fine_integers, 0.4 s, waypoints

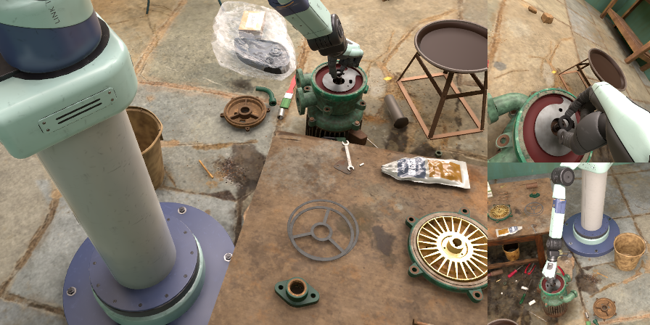R 713 78 330, 2 5 -100, 98 18 3, 12, tips 15 29 124, 15 66 125, 6 45 62, -11 43 55, -22 41 51. Camera -54 -648 1187, 32 55 -77, 82 -57 -6
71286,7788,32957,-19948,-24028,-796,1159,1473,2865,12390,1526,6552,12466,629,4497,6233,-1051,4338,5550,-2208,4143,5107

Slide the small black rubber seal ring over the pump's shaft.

71506,7613,33135,-20477,-22874,-993,0,1583,3627,12178,1616,5878,12293,630,4499,6224,-1075,4374,5523,-2162,4137,5107
